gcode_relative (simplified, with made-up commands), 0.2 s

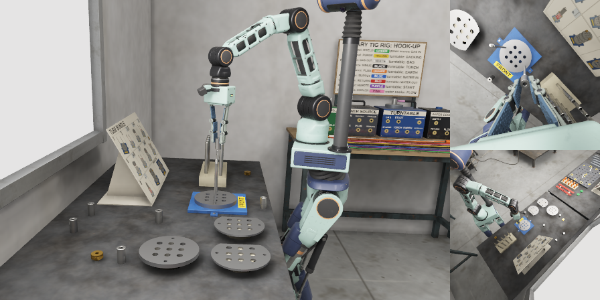R 350 340 1082, 0 -1 -100, 96 -30 0, 21. Base. Camera 5 1666 1360, 23 -95 -23, -97 -24 4

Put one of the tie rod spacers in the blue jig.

G91 G1 X0.9 Y0.5 Z-8.2 A0.0 B0.0 C0.0 S0.0
